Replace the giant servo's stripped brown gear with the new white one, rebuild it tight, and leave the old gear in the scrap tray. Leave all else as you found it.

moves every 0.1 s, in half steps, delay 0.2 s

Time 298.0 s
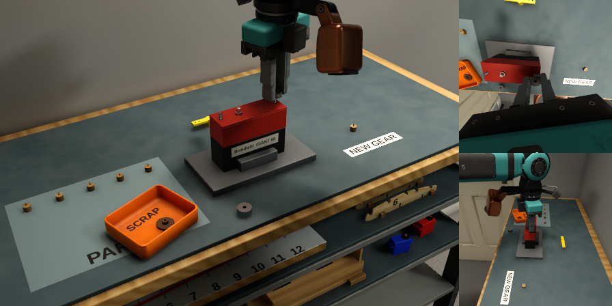C533 R513595440501600500569500572021

hold
hold
R502500499500502500500
R502500499498520501500
R504500498499544503500
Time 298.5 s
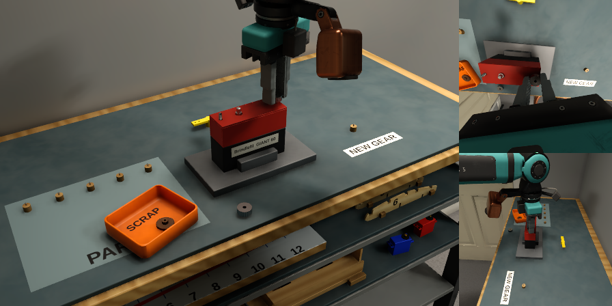C533 R513596440500600500569500572021

R504500498499582503500
R504500498500614500500
R504500498500638500500
R504500498500650500500
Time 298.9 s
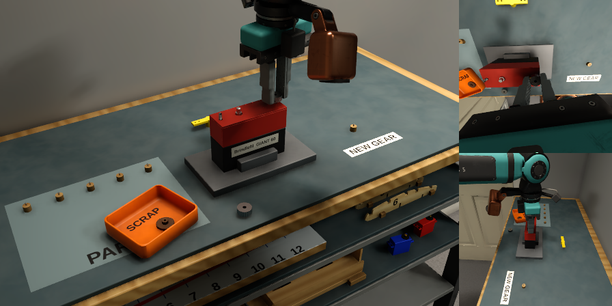C533 R513596440500600500585500553021

R502500499500656500500
R502500499498656501500
R502500499498656501500
R502500499500656500500
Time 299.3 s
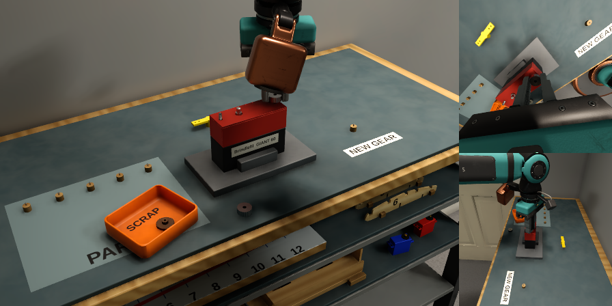C533 R513596440500600500598500480021

R502500499500658500500
R502500499500658500500
R502500499500658500500
R502500499500656500500
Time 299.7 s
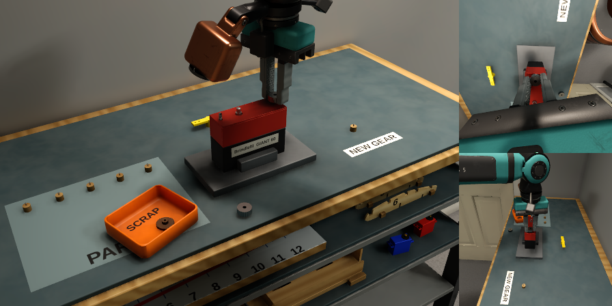C533 R513596440500600500553499415021

R502500499500656500500
R502500499500656500500
R502500499500658500500
R502500499500658500500
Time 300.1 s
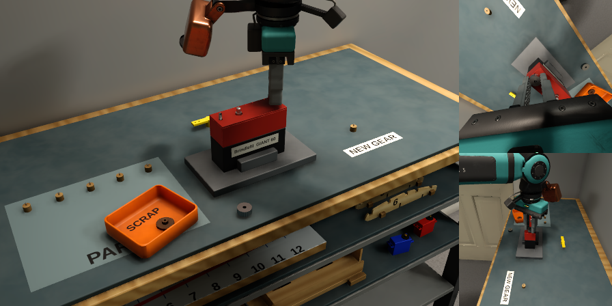C533 R513596440500600499474499403021

R502500499500658500500
R502500499500656500500
R502500499499656498500
R503500501499656498500
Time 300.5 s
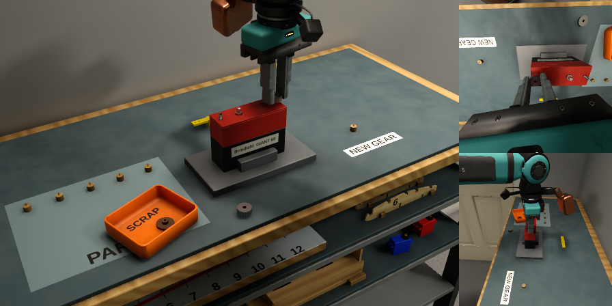C533 R513596440499600500412499453021

R503500501499656498500
R503500501499658498500
R503500501499658498500
R503500501499658498500
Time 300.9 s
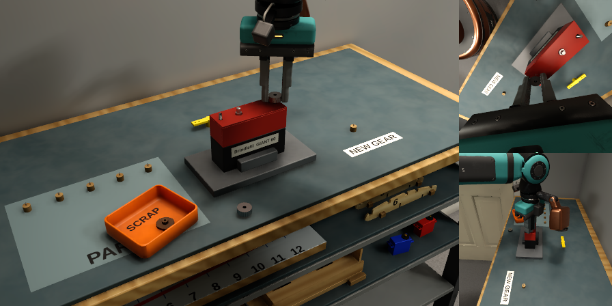C533 R513596440499600500405499531021

R502500499499656498500
R502500499499656498500
R502500499499656498500
R504500498500650500500
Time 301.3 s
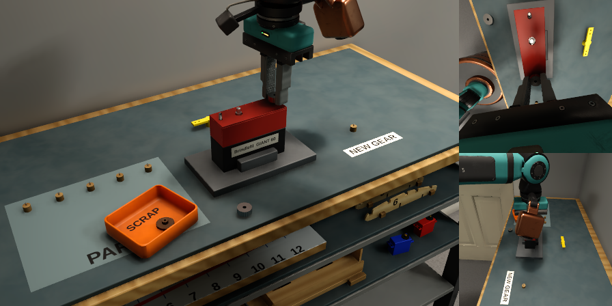C533 R513596440500600500458500591021

R504500498500612500500
R504500498498568501500
hold
hold
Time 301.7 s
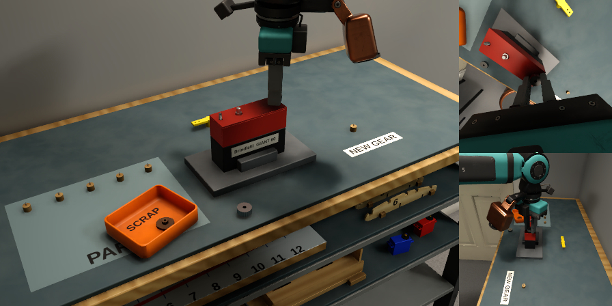C533 R513596440500600500528500596021

hold
hold
R502496499500500500500
hold
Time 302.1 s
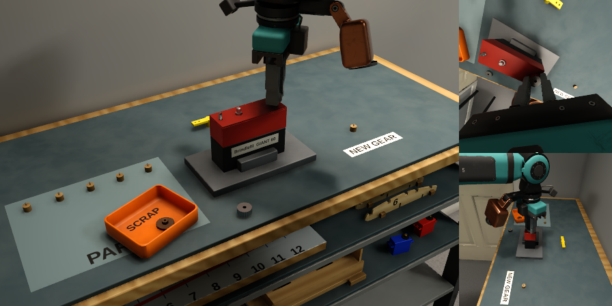C533 R513596440500600500535500594021

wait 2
R504498498500456500510
R504500498500410500508
R504500498500370500500
R504500500500354500500
R502498499500348500500
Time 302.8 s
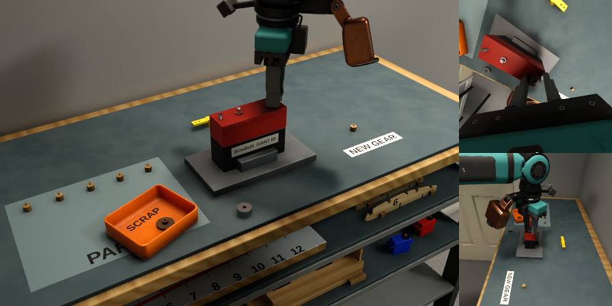C533 R513597440500600500512500599029

R502498499501346502500
R502498499501346502500
R504498498501346502500
R504496498501346502500
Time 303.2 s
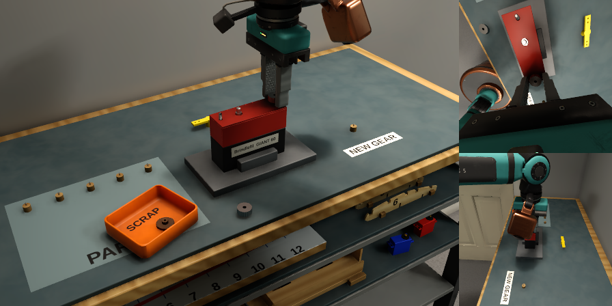C533 R513597440500600499438501578029

R504496498501346502500
R502496499501346502500
R502496499501346502500
R502498499501346502500
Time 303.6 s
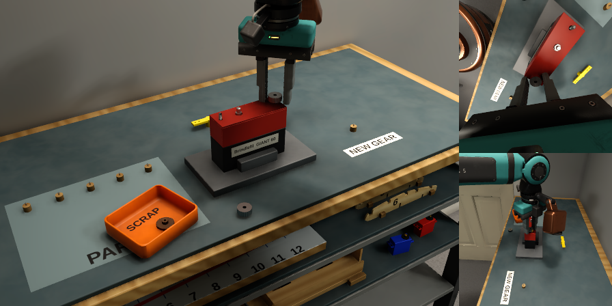C533 R513597440500600499400500509029

R502498499501346502500
R504498500501344502500
R504496500501344502500
R504496500501346502500
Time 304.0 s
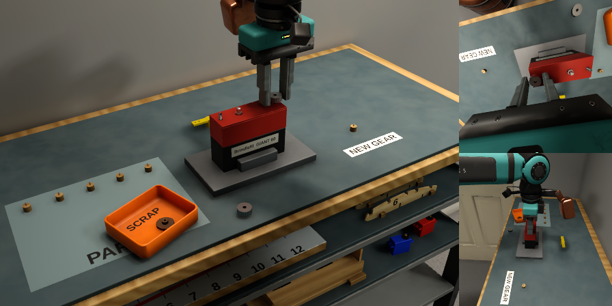C533 R513597440500600500424500434029

R502496499500346500500
R502498499500346500500
R502498499500346500500
R502498499500346500500
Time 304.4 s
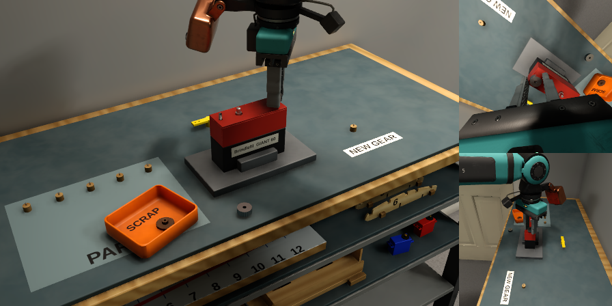C533 R513597440500600500495500400029

R504496498498346501500
R504496498498346501500
R502496499498346501500
R502496499500344500500
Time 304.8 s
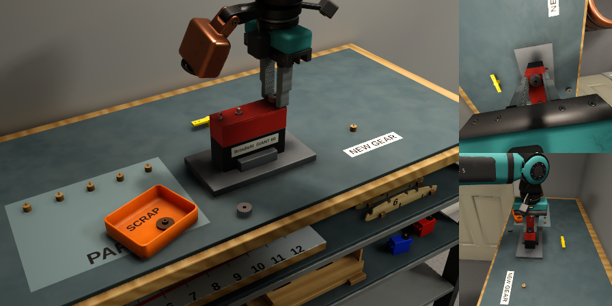C533 R513597440500600500569500428029

R502498499500346500500
R502498499500402500500
R504498498500488500500
R502498499500572500487
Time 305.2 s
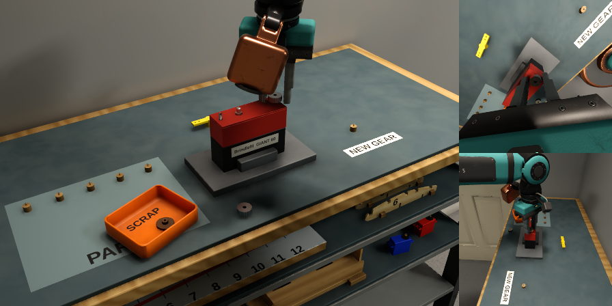C533 R513597440500600500600500500029

R504498498500624500500
R502498499500646500500
R502498499500652500500
R502498499500654500500
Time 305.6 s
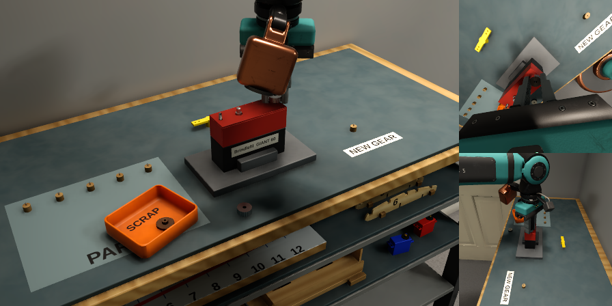C533 R513597440500600500596500472020

R504498498500654500500
R504498498500654500500
R504498498500654500500
R504498498500654500500
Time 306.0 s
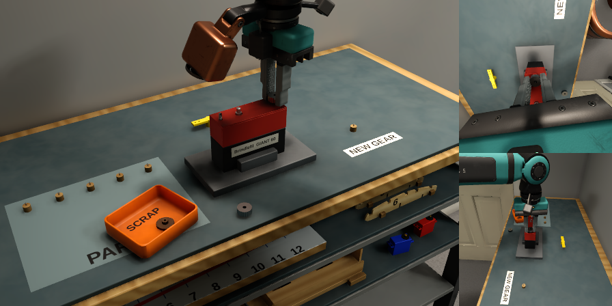C533 R513597440500600500546500411020

R504498498500656500500
R504498498500656500500
R504498498500656500500
R504498498500654500500
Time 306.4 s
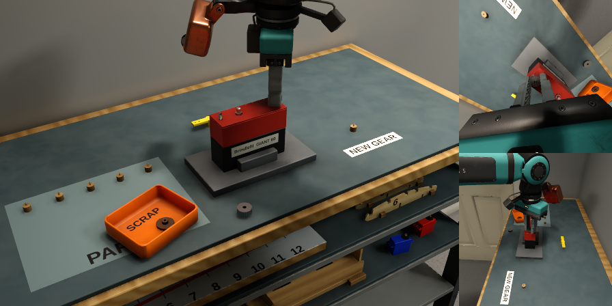C533 R513597440500600500468500405020

R504498498500654500500
R504498498500654500500
R504498498499654498500
R504498498499654498500
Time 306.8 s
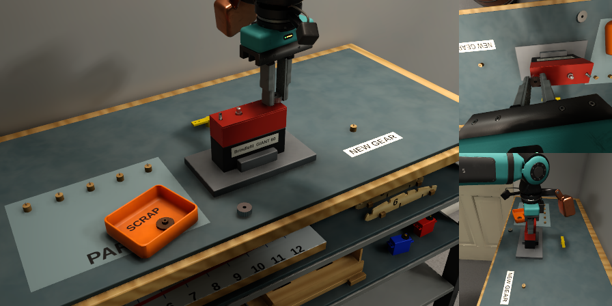C533 R513597440500600500409500458020

R504498498499654498500
R504498498499656498500
R502498499499656498500
R502498499499656498500
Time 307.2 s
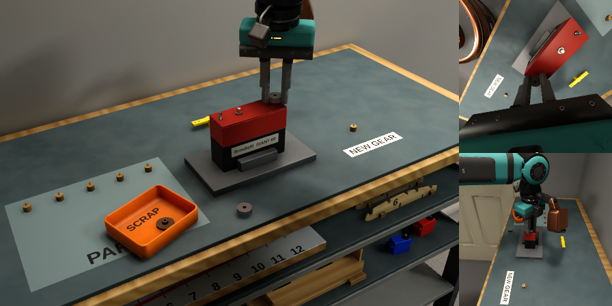C533 R513597440499600500407499536020

R502498499497654499500
R502498499498654501500
R502498499498654501500
R502498499498642501500
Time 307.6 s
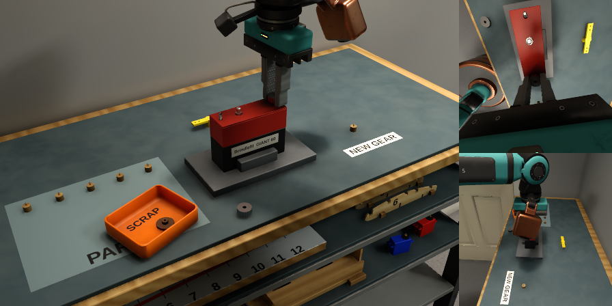C533 R513597440500600500463500593020

R502498499498600501500
R502498499498558501500
hold
R502498499500508500500
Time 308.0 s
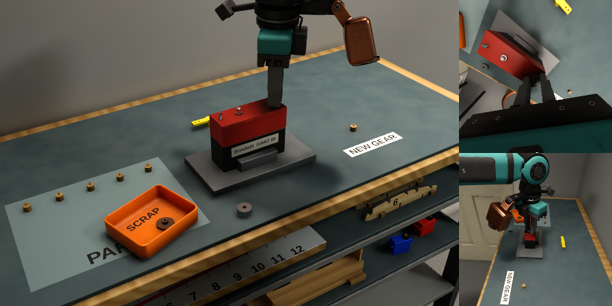C533 R513597440500600500530500596020

hold
hold
hold
R502496499500456500510
R502496499500410500509
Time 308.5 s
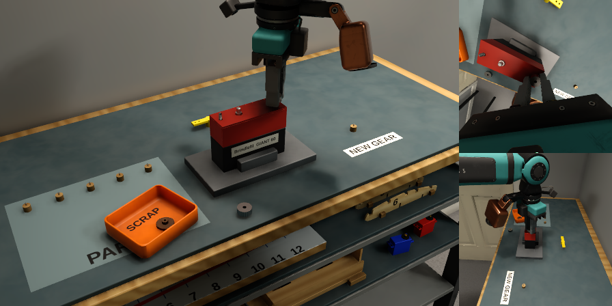C533 R513597440500600500536500593020

R502496499500370500500
R502496499500352500500
R502496499501346502500
R504496498501346502500
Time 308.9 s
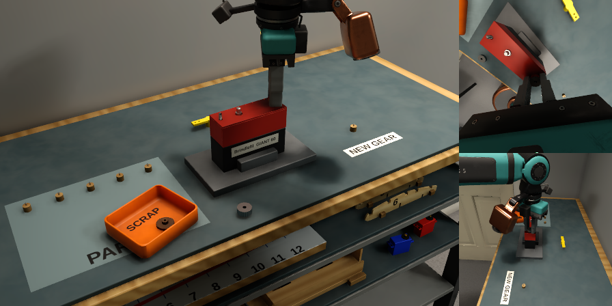C533 R513597440500600500484500599029

R504496500501346502500
R504496500501346502500
R504496498501346502500
R504496498501346502500
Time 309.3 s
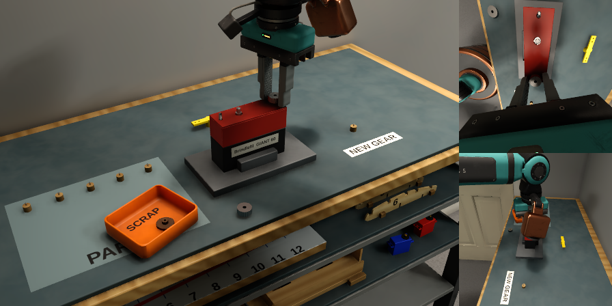C533 R513597440500600500417500556029

R504496498501346502500
R502496499501344502500
R502498499501344502500
R502498499501344502500
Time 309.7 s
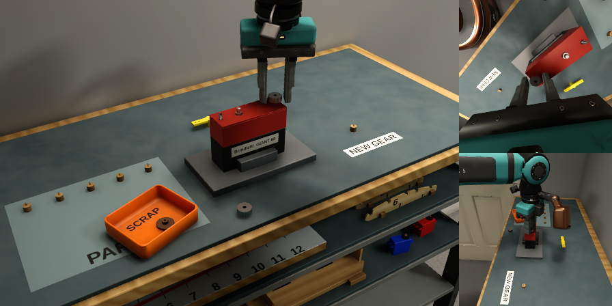C533 R513597440500600499402500479029

R504498498501346502500
R504496498501346502500
R504496498500346500500
R502496499500346500500
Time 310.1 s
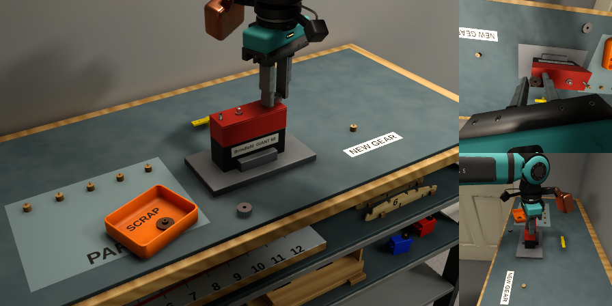C533 R513597440500600500448500415029

R502496499500346500500
R503496501500346500500
R503496501501346502500
R503496501498346501500
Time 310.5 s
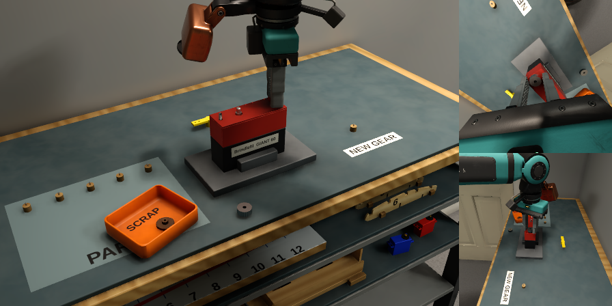C533 R513597440500600500525500403029

R502498499498346501500
R502498499500344500500
R504498498500344500500
R504496498500346500500
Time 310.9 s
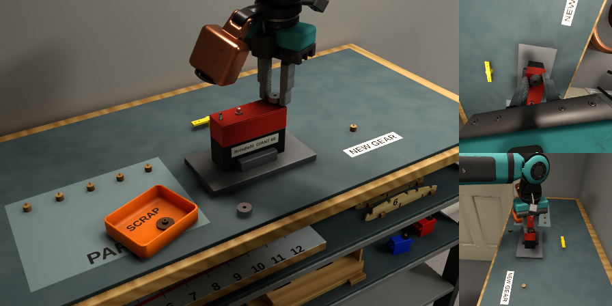C533 R513597440500600500587500452029

R504496498500402500500
R502496499500490500500
R502498499500572500487
R502498499500624500500
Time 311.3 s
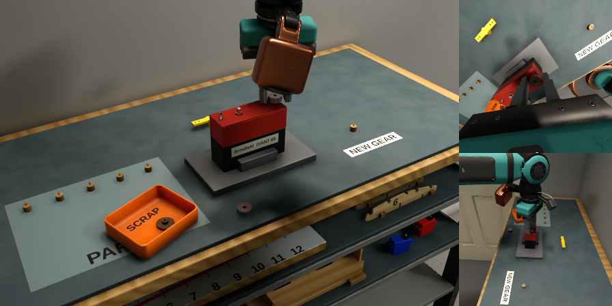C533 R513597440500600500600500509029

R504498498500644500500
R504498498500652500500
R502498499500654500500
R502498499500656500500
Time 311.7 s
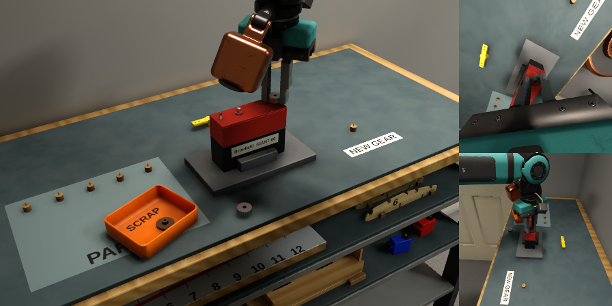C533 R513597440500600500584500445020

R502498499500654500500
R502498499500654500500
R502498499500654500500
R502498499500656500500
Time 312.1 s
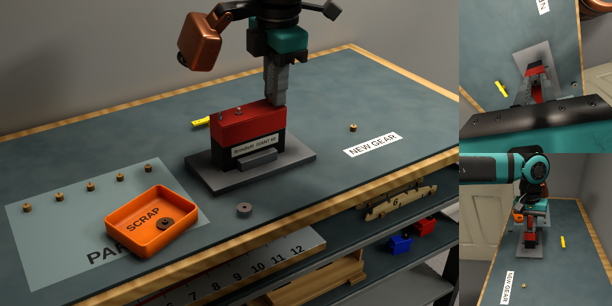C533 R513597440500600500518500402020

R502498499500656500500
R502498499500654500500
R502498499500654500500
R502498499500654500500
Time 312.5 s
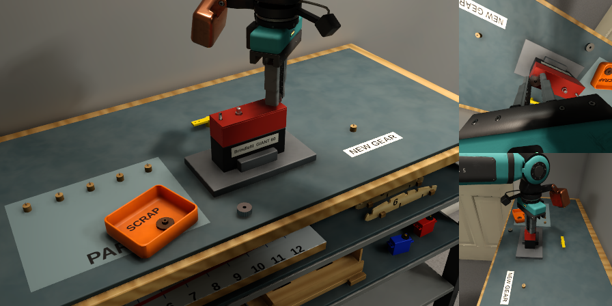C533 R513597440500600499441500419020

R502498499500654500500
R503498501500654500500
R503498501500654500500
R503498501499656498500
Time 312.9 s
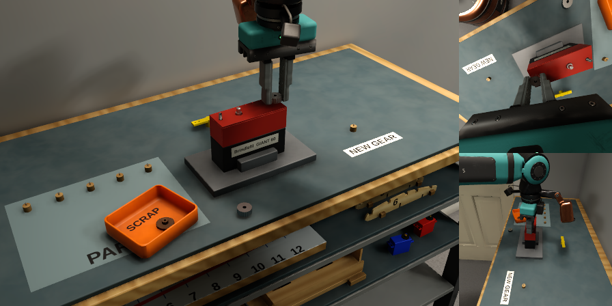C533 R513597440500600500401500487020

R503498501499656498500
R502498499499656498500
R504498498499654498500
R504498498499654498500
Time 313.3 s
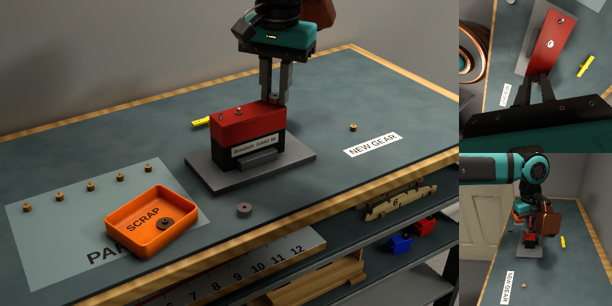C533 R513597440499600500422500563020

R504498498499654498500
R504498500499654498500
R504498500499642498500
R504498500500602500500
